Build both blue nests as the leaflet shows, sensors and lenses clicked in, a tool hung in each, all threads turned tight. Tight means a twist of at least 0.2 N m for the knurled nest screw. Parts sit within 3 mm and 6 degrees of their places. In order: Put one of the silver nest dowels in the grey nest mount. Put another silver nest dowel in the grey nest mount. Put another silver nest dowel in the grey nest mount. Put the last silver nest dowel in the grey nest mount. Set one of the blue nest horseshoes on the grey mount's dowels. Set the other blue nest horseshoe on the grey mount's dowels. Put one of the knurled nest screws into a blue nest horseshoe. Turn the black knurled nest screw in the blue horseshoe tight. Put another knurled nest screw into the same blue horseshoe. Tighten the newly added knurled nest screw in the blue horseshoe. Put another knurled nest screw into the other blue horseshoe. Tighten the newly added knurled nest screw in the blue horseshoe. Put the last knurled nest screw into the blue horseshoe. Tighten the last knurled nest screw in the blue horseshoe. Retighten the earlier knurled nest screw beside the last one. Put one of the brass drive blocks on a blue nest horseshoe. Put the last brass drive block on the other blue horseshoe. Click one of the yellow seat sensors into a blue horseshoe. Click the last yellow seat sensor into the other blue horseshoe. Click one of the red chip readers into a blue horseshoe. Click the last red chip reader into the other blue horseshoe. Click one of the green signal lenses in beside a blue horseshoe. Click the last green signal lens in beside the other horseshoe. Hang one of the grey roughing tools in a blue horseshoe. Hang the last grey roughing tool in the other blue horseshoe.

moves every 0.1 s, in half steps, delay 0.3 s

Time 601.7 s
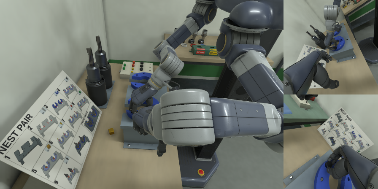C539 R502620367500600500404500472016t511529624i518562626m502558624r490543556l478542551e532588451 L510590316500600500530500404073t514497624i524410625m506409625r490460566l479461560e583566307

R506498497500514500500t512538482m500486493
R506498497500514500500
R506498497499514499500
R504498499497514500500
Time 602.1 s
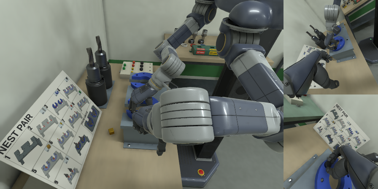C539 R502620367500600501402500483017t512529624i522561626m506559624r490543556l478542551e533587448 L510590316500600500530500404073t514497624i524410625m506409625r490460566l479461560e583566307

R504498499499514501500t515538482
R504498499500514500500
R504498499500514500500
R504498499500512500500
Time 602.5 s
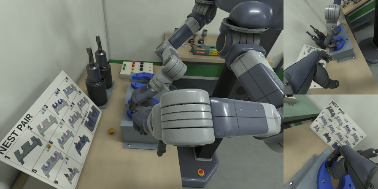C539 R502620367500600500400500491017t510529624i522561626m505560625r490543556l478542551e534587447 L510590316500600500530500404073t514497624i524410625m506409625r490460566l479461560e583566307

R504498499500510500500t517538482m501484492
R504498499499508499500
R504498499
hold
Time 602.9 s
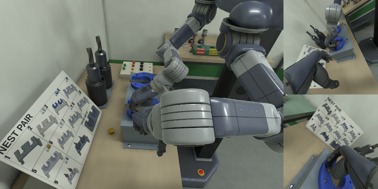C539 R502620367499600501400499501017t510529624i522561626m505560625r490543556l478542551e535585444 L510590316500600500530500404073t514497624i524410625m506409625r490460566l479461560e583566307

Rt518538481i498477490
hold
Rt510521494i498488496m498491497
Rt498500500i496500500m499500500
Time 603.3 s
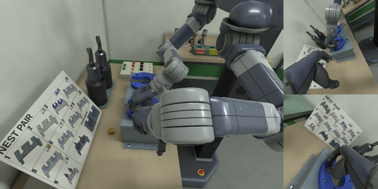C539 R502620367500600500400500503017t511529624i523561626m508561625r490543556l478542551e535585443 L510590316500600500530500404073t514497624i524410625m506409625r490460566l479461560e583566307

Rt498498500i494503500m500502500
Rt500497500i497503500m501503500
Rt501497500i499504500m501503500
Rt502494500i500508500m500507500r500499502l500499501
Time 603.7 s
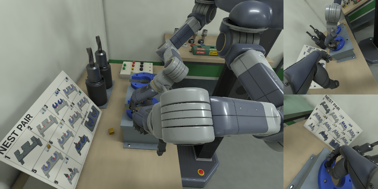C539 R502620367500600500400500503020t510527624i523562626m507562625r490543556l478542551e535585443 L510590316500600500530500404073t514497624i524410625m506409625r490460566l479461560e583566307

Rt503490500i500513500m500514499r500498504l501497503
Rt503492500i501510500m499513499r500499503l500499504
Rt503496500m498507500r500499506l500499503
Rm498500500l500501504
